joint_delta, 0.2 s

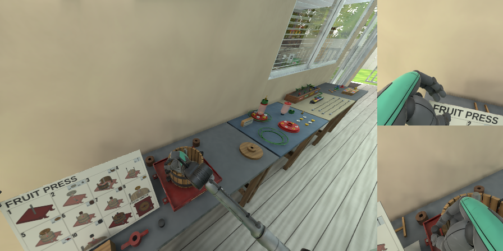R joints 11 16 -41 110 3 -51 81, 460 67 201, 19 73 -66, 97 -25 0, 4, tips 15 33 124, 16 59 125, 7 45 63, -10 43 56, -22 42 51. L joints 100 143 -111 123 102 -25 32, 286 523 305, 58 -49 -65, -64 -77 1, 28, tips 15 -25 124, 24 -68 126, 6 -68 125, -10 -40 66, -22 -39 59. Torso joints 400. Base. Camera 93 -5 676, 81 -5 -58, -6 -100 0

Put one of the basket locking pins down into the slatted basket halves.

R496500499493497510500496t501510497i502490497m500500500r500500500l500500500 L500500500500500500500501t499501500i500500500m499500500r500500499l501500499 B500500500
